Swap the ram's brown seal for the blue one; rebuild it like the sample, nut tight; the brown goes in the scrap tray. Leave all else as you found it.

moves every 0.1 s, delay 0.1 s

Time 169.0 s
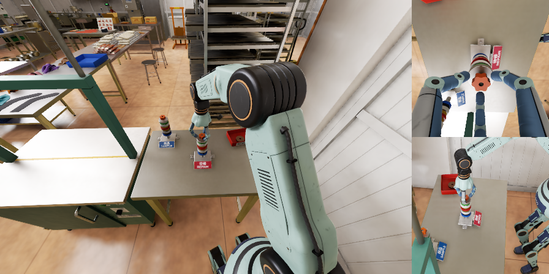C546 R491629380500600500456500410045t500470646i526515646m473515646e521532306

Ri496498500m504498500
Rt500504500i496498500m504498500
Ri496498500m504498500
Rt500504500i496498500m504498500
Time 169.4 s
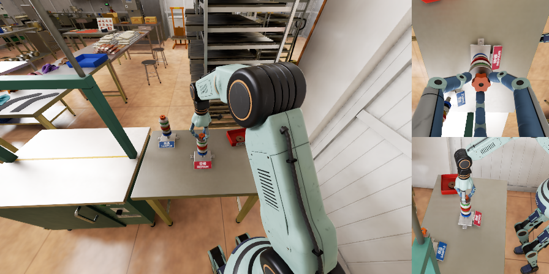C546 R491630380500600500456500410034t500475646i521513646m478512646e521532306

Rt500504500i496497500m504498500
Ri501500500m504498500
R500500500t500504500m499500500
R500500500500504500500t500511495i483490491m515491492
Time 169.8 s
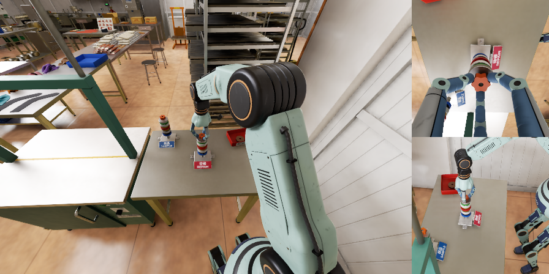C546 R491630380500600500456500410029t500478646i521512647m481511647e521532306

R500500500500523500500t500520489i471483482m527484482
R500500500500543500500i473485484
R500500500500552499500t500522488i470483480m528484480
R500500500500554499500t500525486i467482477m531482477
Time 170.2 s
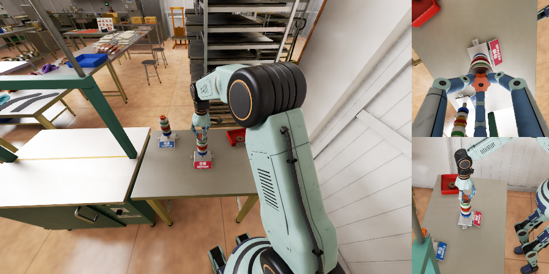C546 R491630380500600500422500437024t500480645i519510646m483510646e521532306

R500500500500554500500t500527483i464480472m534480472
R500499500500555500500t500530480i461479468m536479468
R499499500500555500500m536479469
R499499500500554500500t500530481
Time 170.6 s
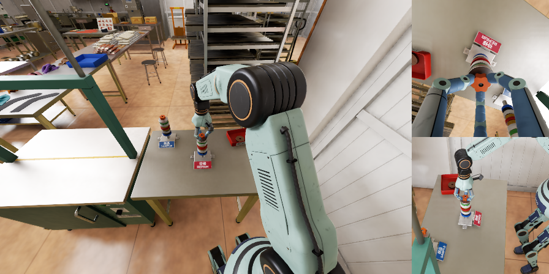C546 R491630380500600500401500513024t500481645i519510646m483509645e521532306

R499499500500554500500
R499499500500555499500
R499499500500555499500
R499499501500554500500
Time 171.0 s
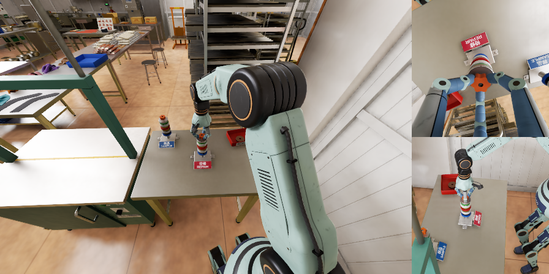C546 R491630380500600500442500581024t500481645i518510646m483509645e520532306

R499499501500555500500
R499499501500554500500
R499499501500545500500
R499499501500538500500
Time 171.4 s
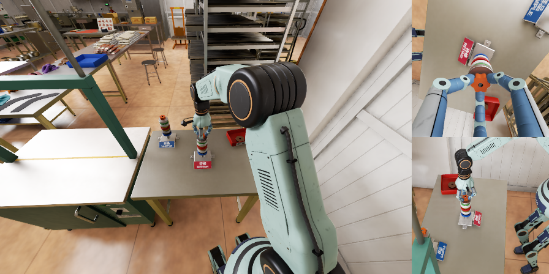C546 R491630379500600500524500597023t500480645i518510646m483509645e521532306

R499499501500533500500
R499499501500532500500
R499499501500533500500
R499499502500533500500
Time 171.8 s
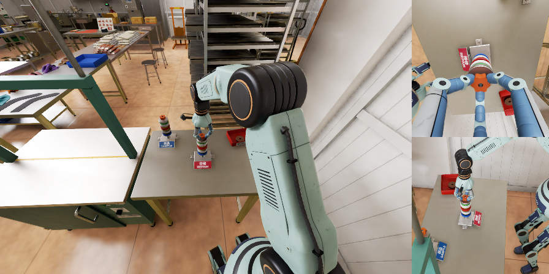C546 R491630379500600500567500574023t500481645i518510646m483509645e521532306

R499499502500532499500
R499499502500533499500
R499499502500533500500
R500499502500530500500
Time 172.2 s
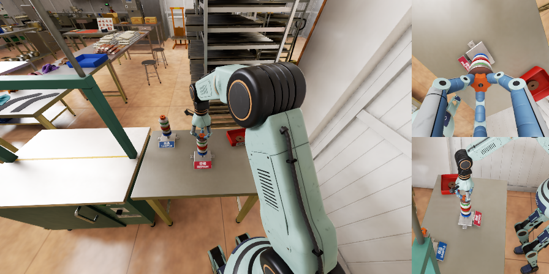C546 R491630379500600500594500534023t500481645i518510646m483510645e520532306

R500499502500519500500
R500499502500508500500
hold
hold
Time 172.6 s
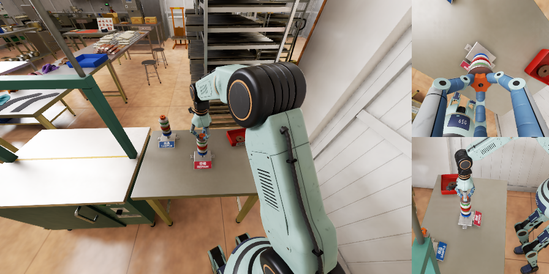C546 R491630379500600500598500517024t500481645i518510646m483510645e520532306

R500499502500513500500
R500499502500527500500
R500499502500532500500t500530480i461480469m535477469
R500499502500532500500
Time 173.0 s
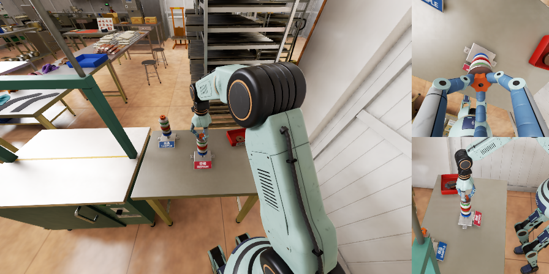C546 R491630379500600500600500492024t500481645i519509646m484511645e520532306

R500499502500533500500
R500499502500534500500
R501499502500533500500i459482469m534475470
R501499502500531500500
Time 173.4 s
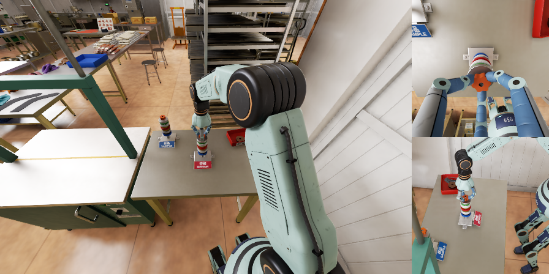C546 R491630379500600500582500442024t500481645i521507646m486512645e521532306

R501499503500520500500i457485468m531473470
R502499503500508500500
Rt500529481i455487468m529471470
hold
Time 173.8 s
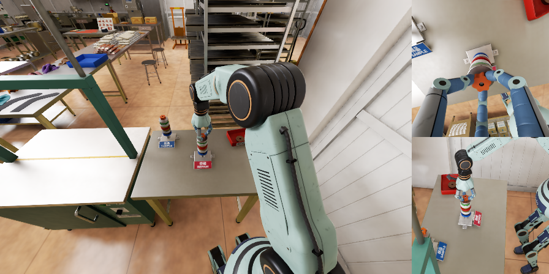C546 R491630379500600500571500429024t500481645i522506646m487513645e521532307

Rt500523487i463486476m527477477
Rt500508496i486496495m509491495
R502498503t500499500i501500500m499500500
Rt500497500i502501500m498501500
R502498502t500496500i504502500m497502500
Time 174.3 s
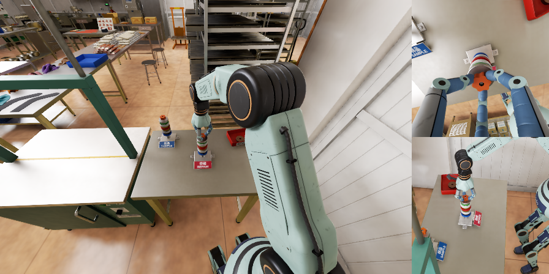C546 R491630379500600500570500429028t500479645i523507647m485515646e521532306

R501494501t500482501i513510500m483507500
R501487500t500474501i516514500m474510499
R501476499t500482501i512512500m479507500
R503466497m490503500
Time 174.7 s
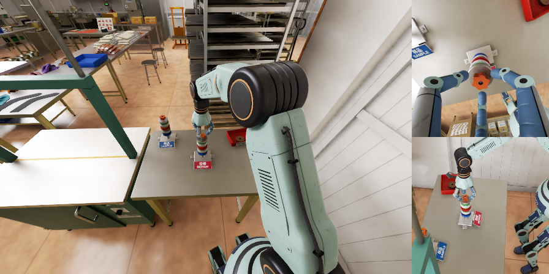C546 R491626380500600500570500429066t500458647i536518647m466522646e521530304

R509461492i502503500m498500500
R516461486i501502500
R521467481
R522476479
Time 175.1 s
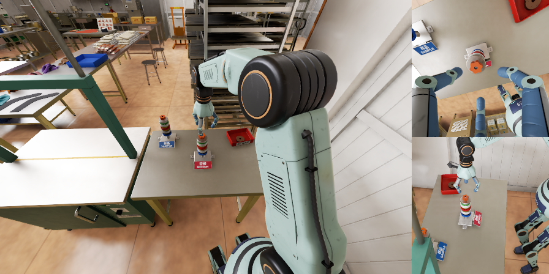C546 R495611376500600500570500429075t500454647i539522647m460523646e525525298

R517485483
R511491490
R505496496
R502499499
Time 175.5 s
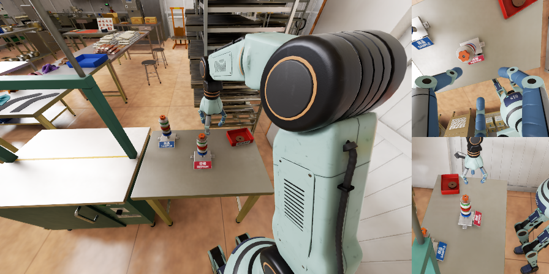C546 R502604369500600500570500429075t500454647i539523647m460523646e529519290

hold
hold
hold
hold
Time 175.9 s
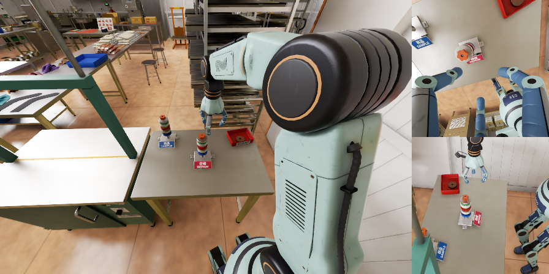C546 R503603369500600500570500429075t500454647i539523647m460523646e529518289

hold
hold
hold
hold
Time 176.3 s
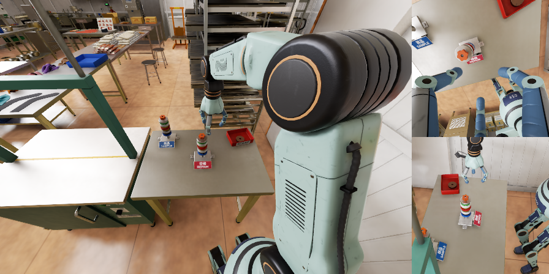C546 R503603369500600500570500429075t500454647i539523647m460523646e529519289

done
